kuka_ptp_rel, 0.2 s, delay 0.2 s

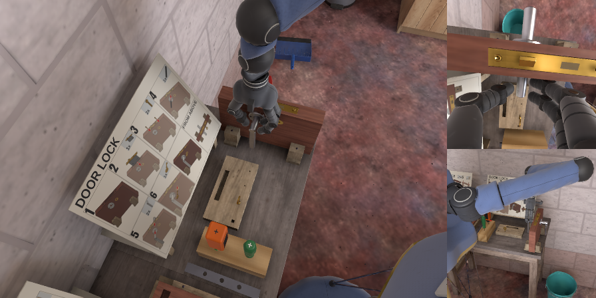R joints 111 46 -123 123 -68 4 -38, 622 -257 974, -2 0 -100, -93 -36 2, 27, tips 0 -25 176, 15 24 178, -15 24 178. Torso joints 761. Base. Camera 355 164 1769, 32 -34 -89, -79 -62 -5

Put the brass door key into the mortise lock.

PTP_REL {A1 2.35, A2 -0.63, A3 0.85, A4 0.94, A5 -0.76, A6 2.43, A7 3.61}
GRIP(21.8)
SET_thumb({thumb_x 0.0, thumb_y 3.1, thumb_z 1.1})
SET_index({index_x 0.0, index_y -5.1, index_z 0.1})
SET_middle({middle_x 0.0, middle_y -4.1, middle_z 0.1})
